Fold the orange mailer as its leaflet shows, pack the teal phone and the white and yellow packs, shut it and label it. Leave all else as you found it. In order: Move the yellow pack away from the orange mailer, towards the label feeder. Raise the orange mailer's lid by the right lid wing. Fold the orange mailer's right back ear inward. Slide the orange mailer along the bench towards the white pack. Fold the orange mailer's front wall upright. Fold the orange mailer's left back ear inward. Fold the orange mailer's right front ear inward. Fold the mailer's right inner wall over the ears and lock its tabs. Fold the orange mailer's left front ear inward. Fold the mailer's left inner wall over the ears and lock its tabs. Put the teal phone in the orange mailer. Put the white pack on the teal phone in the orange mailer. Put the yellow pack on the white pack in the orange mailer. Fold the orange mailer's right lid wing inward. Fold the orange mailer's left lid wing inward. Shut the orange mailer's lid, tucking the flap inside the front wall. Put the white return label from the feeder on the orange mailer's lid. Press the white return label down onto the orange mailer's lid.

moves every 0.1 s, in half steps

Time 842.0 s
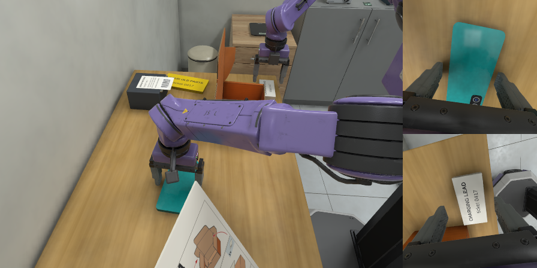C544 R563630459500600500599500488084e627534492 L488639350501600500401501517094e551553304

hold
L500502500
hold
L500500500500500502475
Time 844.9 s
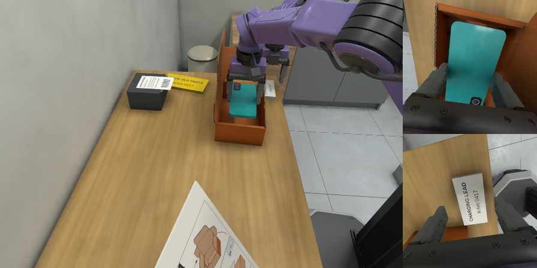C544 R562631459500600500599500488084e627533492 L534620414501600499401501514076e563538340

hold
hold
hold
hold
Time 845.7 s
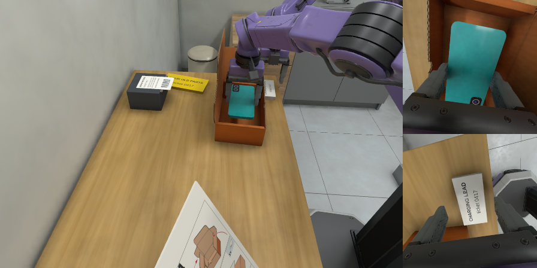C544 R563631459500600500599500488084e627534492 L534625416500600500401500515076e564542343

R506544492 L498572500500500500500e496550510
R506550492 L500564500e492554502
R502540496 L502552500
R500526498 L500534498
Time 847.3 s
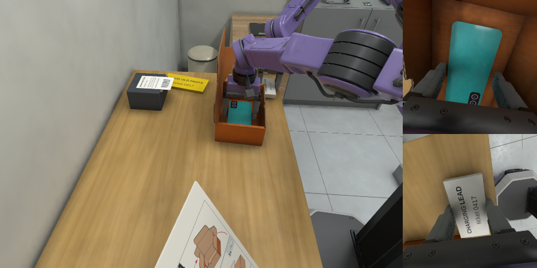C544 R563637458500600500599500488053e624536492 L533635416500600500401500515067e563550343

R470410516e520474496 L506430444518500498500
R450404494e488456480 L506440420526500496500
R438414464502502498500e456450466 L506448410532500494500
R434440432 L506456406534500492500
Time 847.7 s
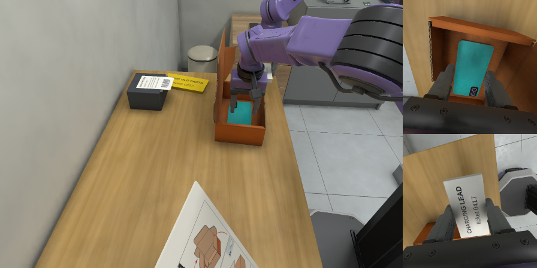C544 R556622458500600500599500487053e624529490 L534623405501599514401499514055e557536323

R438466410500502500500 L506464404538500492500e483484334
R442488394 L504470406540500492500e495506328
R446498388 L502476410540500492500e505526334
R448506386 L500484436528500494500
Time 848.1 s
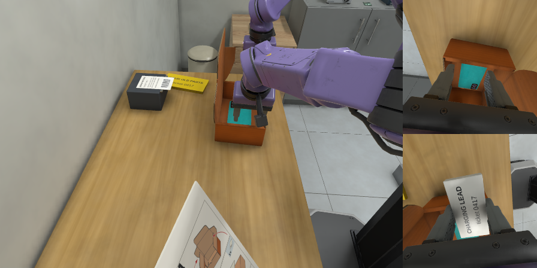C544 R545617441501600501599499486053e608522478 L535617388505593537401500514055e555535293

R447510386
R449516390498502500500
R454518398e430510428
R470514428
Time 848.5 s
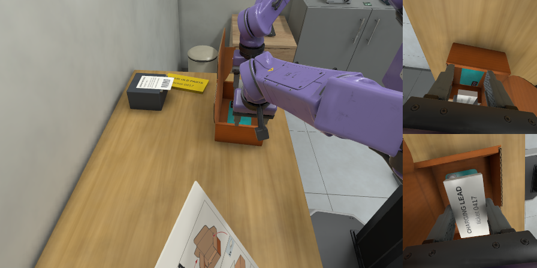C544 R536620421501600501599499485053e593522464 L535616384506590543401500514055e556536286

R486506462
hold
hold
hold
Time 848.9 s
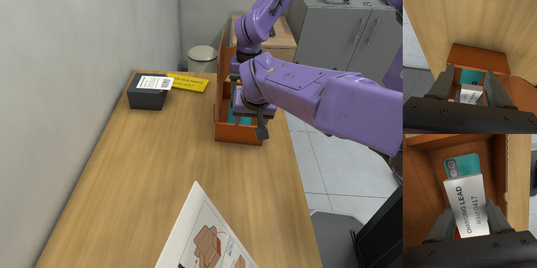C544 R534620416501600500599499485053e590523461 L535616384506590543401500514055e556536286

hold
hold
L500500498
L500500498
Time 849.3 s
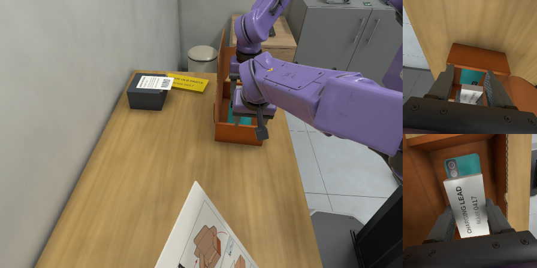C544 R534621416501600500599499485053e590523461 L535616384506590543401500514055e556536286

hold
hold
hold
R500542500500498502500
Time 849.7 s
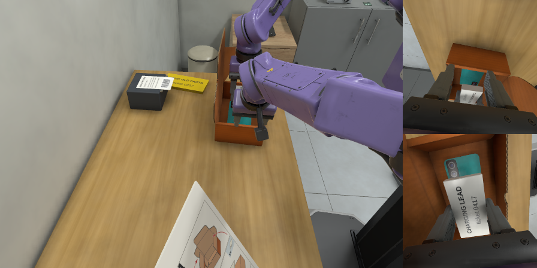C544 R534621416501600500599499485053e590523461 L535616384506590543401500514055e556537286

R500580502
R500590502
R498568500
R500540500e486526498
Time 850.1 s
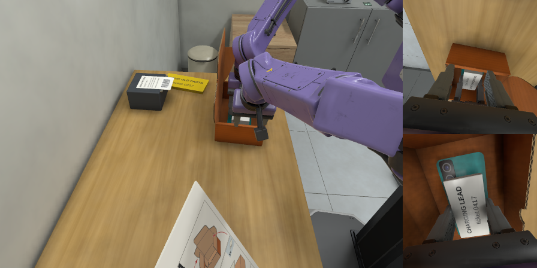C544 R534635417500600500599500486053e586528459 L534616384507590543401500514055e556537286

R502524498500500500513
hold
hold
hold
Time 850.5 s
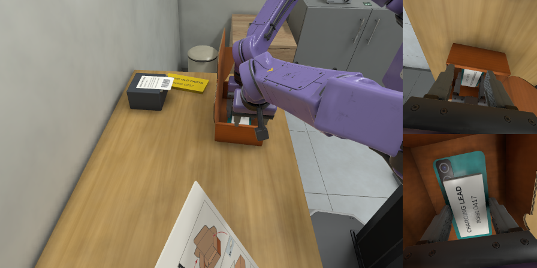C544 R534637416500600500599500486066e585531459 L535616384506590543401500514055e556537286

R500496500
R500466500
R504434506500500500528
R518412530500506502500
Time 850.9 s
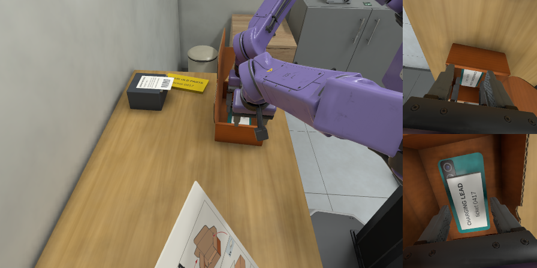C544 R534630417500600500599500486087e586528460 L534616384507590543401501514055e556537286

R534408558498514502500
R544410580498520504500e592454572
R548414592498524502500e602466576
R544420598498526502500
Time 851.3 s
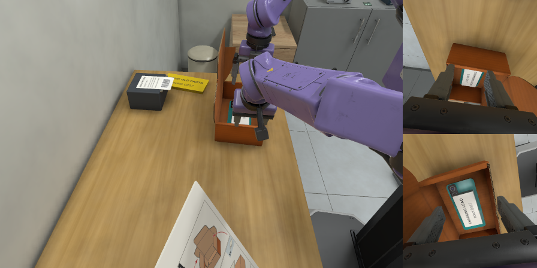C544 R542614431497600499596502474094e602519471 L535616384507590543401500514055e556537286

R540426604498530502500
R534436610498532504500
R529446616496536504500e600512554
R517462624496540504500e586524548
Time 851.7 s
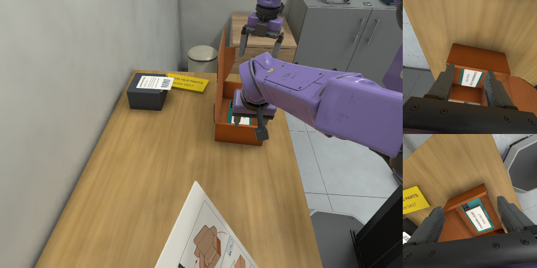C544 R548602451493600497589505455094e621518483 L535616384507590543401500514055e556537286

R503478630496546504500e566530538
R483500630496552506500e536530526
R463518624496556506500e506524514
R440536612496558508500e472518502
